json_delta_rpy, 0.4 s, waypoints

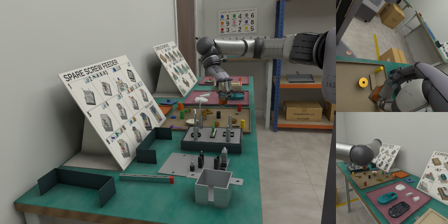R 308 -305 105, 0 0 -100, 1 100 0, 23, tips 12 21 105, 19 57 105, 5 56 105, -9 36 47. Base. Camera 880 512 369, -37 -88 -30, -91 41 -6

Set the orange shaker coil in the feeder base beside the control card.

{"arm": {"position": {"x": 38.2, "y": 65.0, "z": 21.0}, "rotation": {"roll": 0.0, "pitch": 0.1, "yaw": 21.5}, "grip": 0.10, "thumb": {"thumb_x": 1.0, "thumb_y": 12.7, "thumb_z": -2.8}, "index": {"index_x": -0.7, "index_y": -6.4, "index_z": -1.7}, "middle": {"middle_x": -0.2, "middle_y": -6.6, "middle_z": -2.2}, "ring": {"ring_x": 0.0, "ring_y": 0.0, "ring_z": -0.1}}, "base": {"forward": 0.0, "left": -0.1, "turn_left": 0.0}}
